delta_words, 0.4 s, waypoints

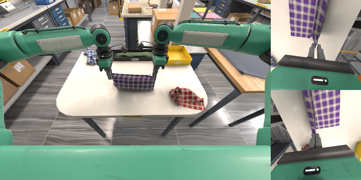R 105 379 402, -4 99 -10, 0 10 100, 2. L -139 387 396, 1 100 -9, 0 -9 -100, 10. Base. Head 0 52. Camera 489, 0 79 61, 100 0 0

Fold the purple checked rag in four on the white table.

R left 2 down 15 away 44 tipnear 8 tipright 1 close 2 L left 3 down 15 away 41 tipnear 8 close 4
